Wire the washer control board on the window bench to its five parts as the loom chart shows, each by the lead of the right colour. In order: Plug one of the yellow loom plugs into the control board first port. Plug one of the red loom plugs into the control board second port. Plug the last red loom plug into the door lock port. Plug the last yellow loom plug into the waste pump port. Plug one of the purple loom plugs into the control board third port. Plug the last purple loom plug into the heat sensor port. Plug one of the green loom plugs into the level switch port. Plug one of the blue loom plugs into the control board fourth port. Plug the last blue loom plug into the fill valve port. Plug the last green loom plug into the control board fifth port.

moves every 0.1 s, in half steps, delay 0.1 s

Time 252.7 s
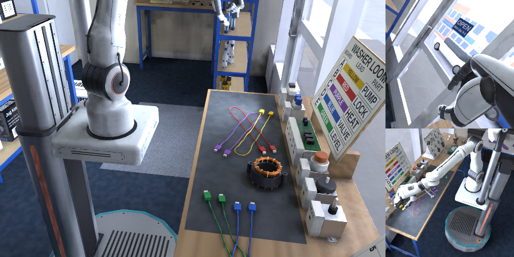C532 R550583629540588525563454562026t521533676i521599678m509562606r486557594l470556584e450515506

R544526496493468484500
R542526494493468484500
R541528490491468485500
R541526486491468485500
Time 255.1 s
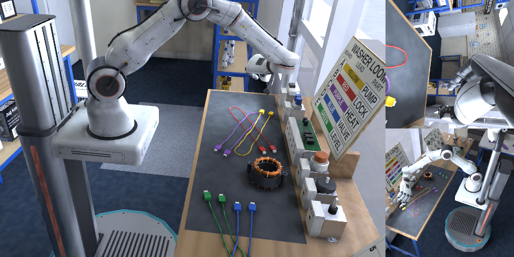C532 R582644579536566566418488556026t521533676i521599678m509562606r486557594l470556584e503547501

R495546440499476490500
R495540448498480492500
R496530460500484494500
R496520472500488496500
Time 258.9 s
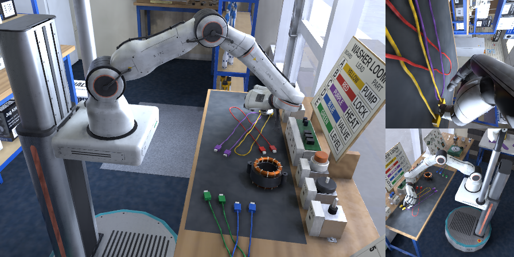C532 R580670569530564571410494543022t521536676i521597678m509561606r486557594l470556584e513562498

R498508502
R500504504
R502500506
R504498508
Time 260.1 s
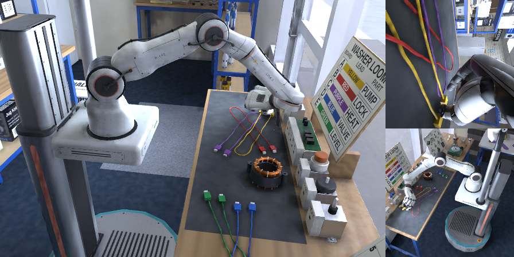C532 R582672573530564571410495543022t520536677i521597678m509561606r486557594l470556584e514565500

hold
Rt502498500
hold
Rt502502500i500499500
R502498498t501505500i500496500
R506498496
R506498496t501505500i500495500
R506498494t500504500i500495500
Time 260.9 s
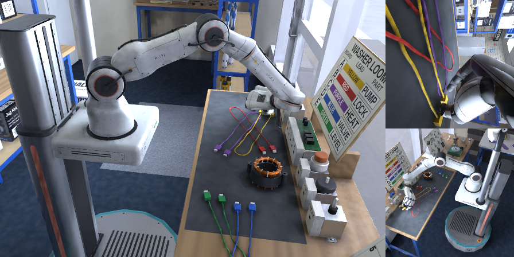C532 R583672573530564571410494543015t521541677i522594678m509561606r486557594l470556584e515566500

R504498496t500504500i500495500
Rt500504500i500495500
Rt500504500i500495500
Rt500504500i500495500
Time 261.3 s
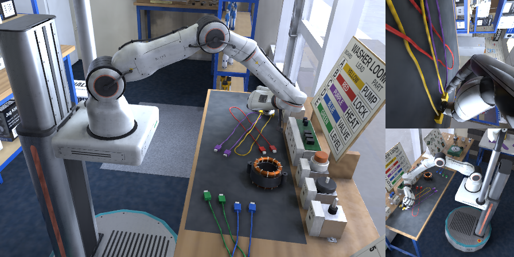C532 R584672573530564571410494543008t521545677i522588678m509561606r486557594l470556584e515567500

Rt501504500i501495500
Rt500502499i500497499
Rt501510497i502489497m500500497r500501498l500500498
Rt502519494i503481493m500499495r500500496l500500496
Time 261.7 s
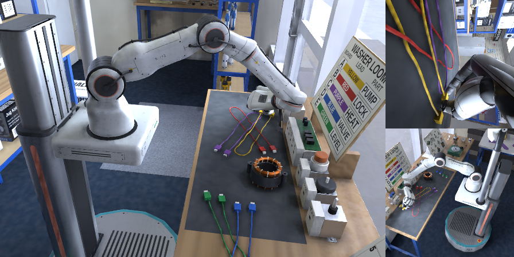C532 R584672573530564571410494543004t521547676i522585678m509562605r486557593l470556584e515567500

Rt503523492i504478492r500500496l501501496
Rm500500495r500500496l501501496
Rt503523492i504478492m500500495r500500496l501501496
R496488494t502523493r500501496
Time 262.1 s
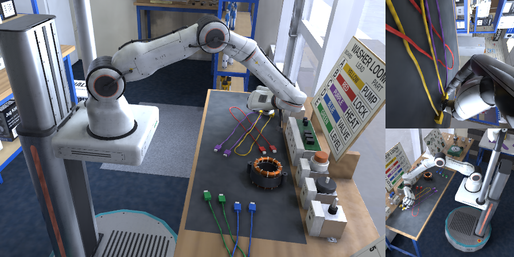C532 R584672573530564571410494543002t521549676i523584678m509561598r486557588l470557578e515567500

R495474488m500500496r500501496l500501497
R491456479500506498500m500500496r500501496l500501497
R487442475500514500500
R485440473500524500500m500500496r500501497l500501497
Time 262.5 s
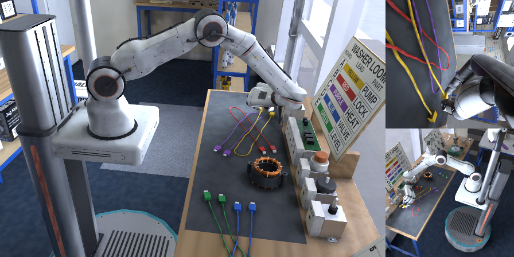C532 R583664569534563569413495548002t521549676i523584678m509561594r486558583l469558575e511557497

R487442473500530500500
R490450471500534500500m500501497r500502498l500501498
R492456469500536500500
R494462468500536500500t503523492m500502498r499502498
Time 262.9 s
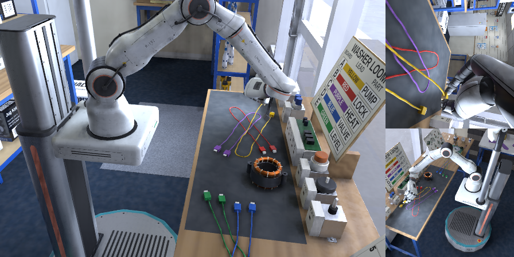C532 R582653562551563558428495569003t521549676i523584678m510562590r486560580l469559572e500541494

R494468468500534500500
R496476466500534500500
R498480464500536500500
R498482462500536500500
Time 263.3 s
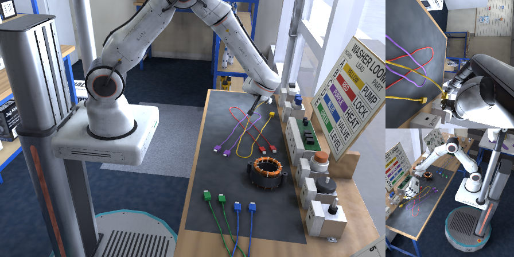C532 R582648554565563543449495586003t521549676i523584678m510564589r485561579l469559572e490531491

R496486460500536500500
R498492460498536500500
R498496460498536498500
R498498458500536498500
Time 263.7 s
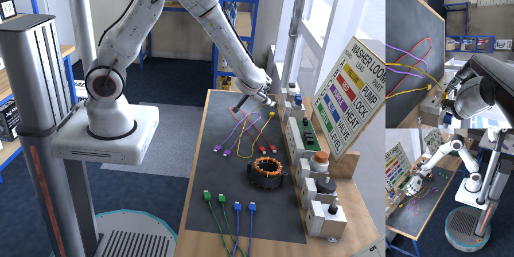C532 R583647545574564523474495596003t521549676i523584678m510564589r485561579l469559572e481525490

R498500456500536498500
R501506452498538500500
R503514452498536500500
R508522456498530498500
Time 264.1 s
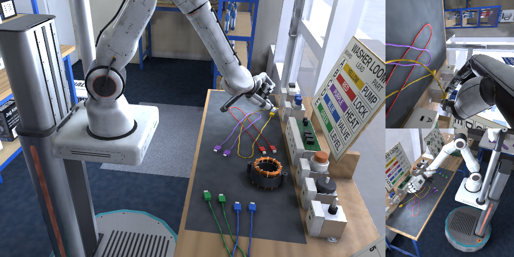C532 R584648534577564503501495600003t521549676i523584678m510564589r485561579l469559572e477522490

R514532463498522498500
R517532477498512500500
R515528487500506500500
R508514494500502498500
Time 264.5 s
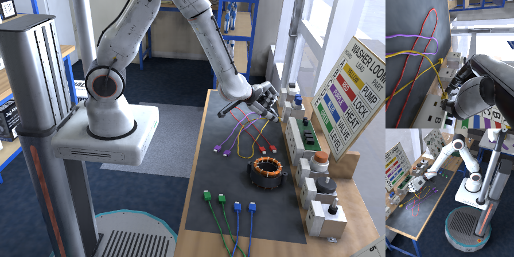C532 R587655528577564494512495599003t521549676i523584678m510564589r485561579l469559572e482525490

hold
R500496500
hold
Rt504523492
R500506500
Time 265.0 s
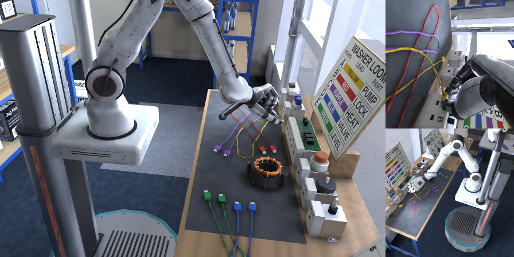C532 R588656528577563494512495599003t521549676i523584678m510564589r485561579l469559572e483526491

R504514498
R506520498
R506522498
R506520500500498500500
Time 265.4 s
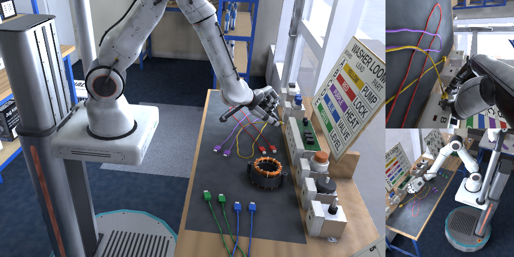C532 R589660528577563494512495599003t522549676i523584678m510564589r485561579l469559572e487528491

R508518498
R508512498
R508504498
R506498498
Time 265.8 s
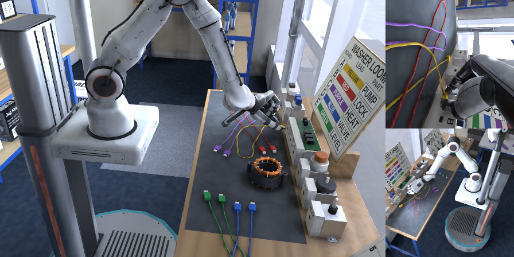C532 R591664528577563494511496599003t522549676i523584678m510564589r485561579l469559572e490531491

R506498496
R506496496
R504496498
R506498498
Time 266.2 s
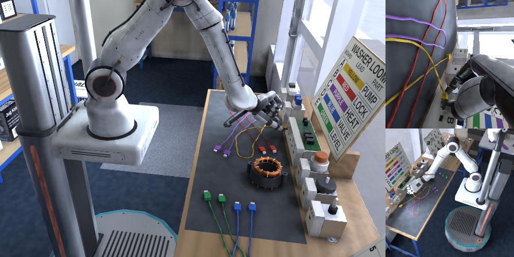C532 R593663527577563494511496599003t522549676i523584678m510564589r485561579l469559572e491531491

R508498498
R508498496
hold
R506498498
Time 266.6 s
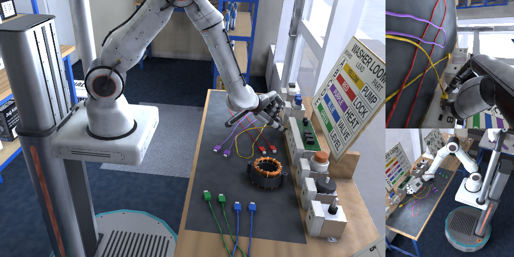C532 R594664527577564494511496599003t523549676i523584678m510564589r485561579l469559572e491532491

hold
hold
R506498498498500498500
R510500499
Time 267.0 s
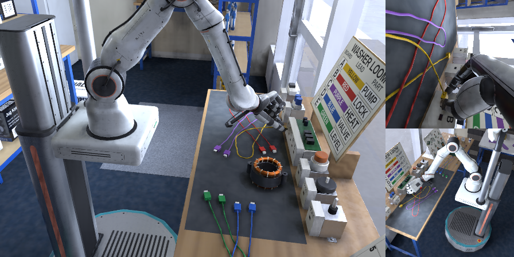C532 R594663527577563494511496599003t523549676i523584678m510564589r485561579l469559572e491532491

R514500499
R516500497
R518500497t500522493
R520500495
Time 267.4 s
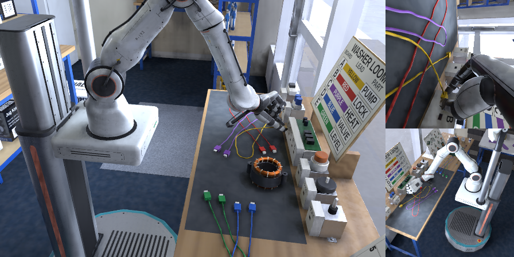C532 R596664527577563493511497599003t524549676i523584678m510564589r485561579l469559572e492532491

R518500497
R500500500
R498502500
hold
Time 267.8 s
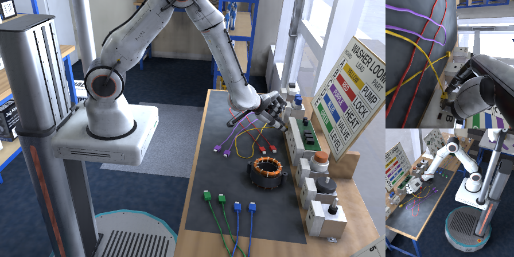C532 R595664527577563494511496599004t523549676i523583678m510564589r485561579l469559572e492532491

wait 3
R498500500
R494500500
hold
hold
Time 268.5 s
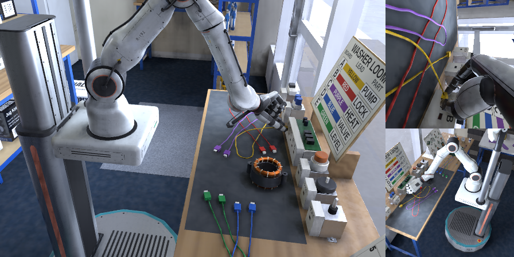C532 R595664527578563493511496599004t522549676i523584678m510564589r485561579l469559572e492532491

R496498500t502517494i502483494
R496496500t501506498i501494498
Rt500499500i500501500
Rt500499500i500501500
Rt500499500i500502500
Rt500498500i500502500
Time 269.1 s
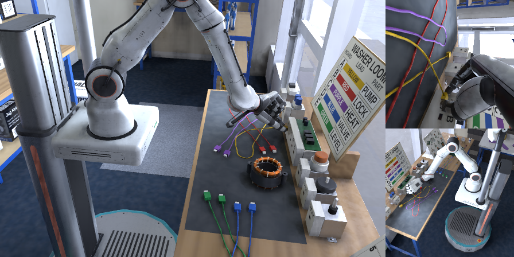C532 R595664527577563494511496599008t522546677i523586678m510564589r485561579l469559572e491532491

Rt500495500i499506500m500499502r500499502l500499502
Rt500489500i499511500m500500503r501496504
Rt500488500i499512500m499498510r500498508l501497507
Rt499492500m499499507r500499506l501499504
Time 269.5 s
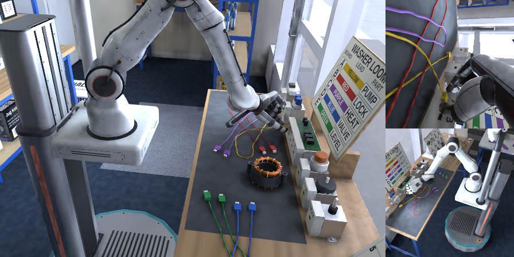C532 R595664527577563494511496599024t522534677i522598678m509562596r486558586l469557577e491532491

Rm500497507r500500504l501498508
Rm500498505r500500503
R496494498m500499505r500500503l501499505
R488482499r500500503
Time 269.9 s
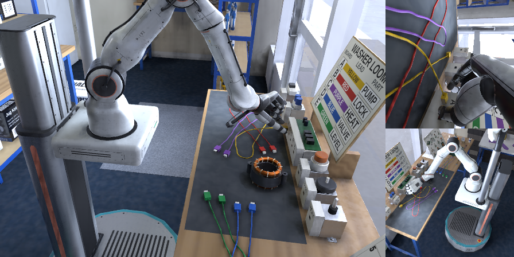C532 R595663527577563494511496599026t521532677i522600678m509560602r486558590l469555583e491532491

R482468501500504500500m500501502r500500503l501500502
R480462503500518500500m500501502r500500503
R480462505500532500500m500501502
R480466503500536500500m500501502
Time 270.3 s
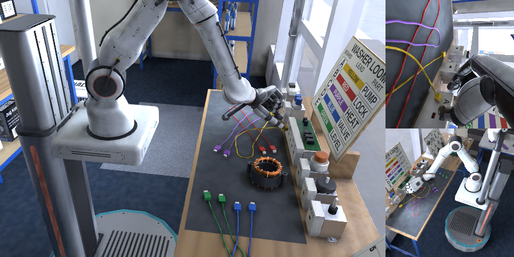C532 R591656528576563484523496597027t521532677i522600678m509561604r486557593l470555585e483526494

R482468501500536500500
R484472497500536500500
R486476495498538500500
R486480491498538500500
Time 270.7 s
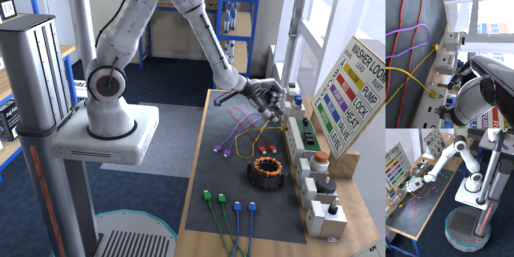C532 R588650526569564465549495587027t521532677i522600678m509561605r486557593l470555585e475522498

R487484489498536498500
R487488483498536498500
R487490481498538500500
R489492481498538500500
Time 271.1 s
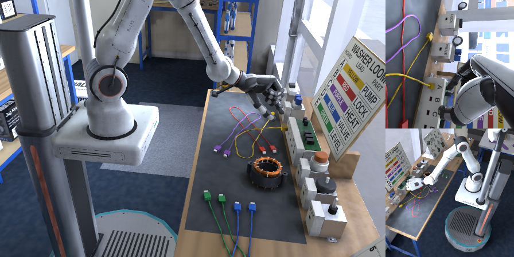C532 R585648522557564448571495571027t521532677i522600678m509561605r486557593l470555585e472521503

R489498481498538500500
R487502479498538500500
R487502477498538498500
R487506475498538498500
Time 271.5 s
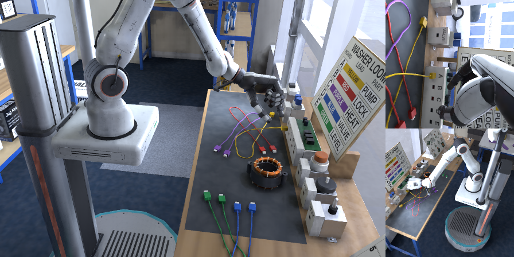C532 R582648518540564435587494548027t521532677i522600678m509561605r486557593l470555585e473523507

R487514475498536500500
R491522475498536500500
R493528480498532500500
R497530484498520500500
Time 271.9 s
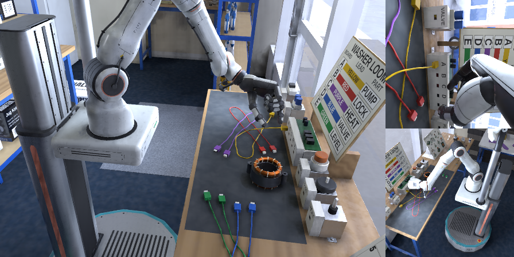C532 R579652512522564427597494524027t521532677i522600678m509561605r486557593l470555585e479528513

R499524488
hold
R498502496
hold
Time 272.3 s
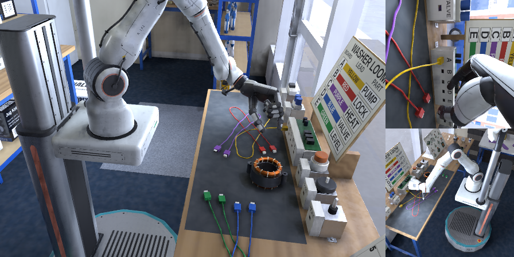C532 R579656511520564425598494521027t521532677i522600678m509561605r486557593l470555585e481531514

hold
R502512492
R509528488500502500500t500503500i499497500
R513546483500504502500t500506499i500495499m500501499l500500499
R517552481500504500500t500502500i500498500m500501500
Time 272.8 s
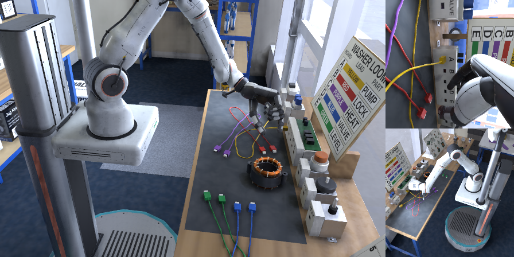C532 R581660509519564425598495520025t521534677i521599678m509561605r486557593l470555585e486534516

R511548481
R505536484
R499522488
R498514492
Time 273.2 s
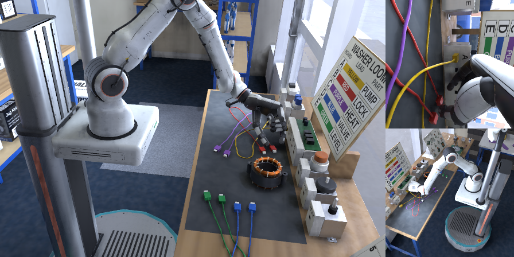C532 R583670506517563425598495519024t521535677i522598678m509562605r486557593l470555584e491540517

R498510494
R498506496
R498502498
R498500498500500500500
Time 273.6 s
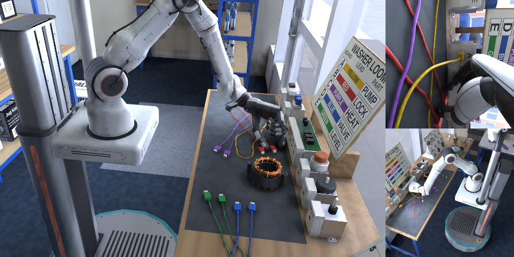C532 R583672505518563425598495519023t520535677i522598678m509562605r486557593l470555584e492541517

hold
Rt502500500
Rt501502500i499497500
R494500498t501505500i499495500
R490500497i500494500
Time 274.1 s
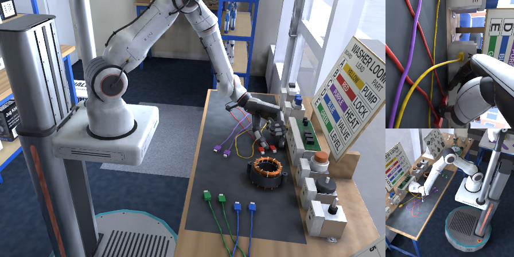C532 R583672505517563425598495519021t520537677i521596678m509562605r486557593l470555584e492541517

R490498495t501505500i500494500
R490498495t502504500i501494500
Rt501504500i500494500
Rt501503500i500493500
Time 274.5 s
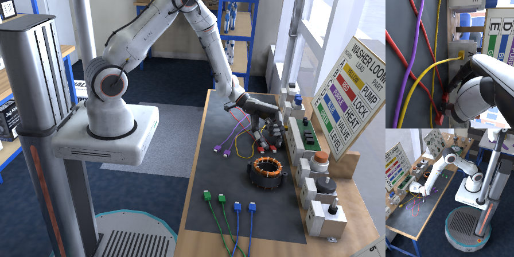C532 R581672505518563425598495519011t520543676i522589679m509562605r486557593l470555584e491540517

Rt501504500i500494500
Rt501504500i501493500
Rt501505500i501493500
Rt501505499i501494498
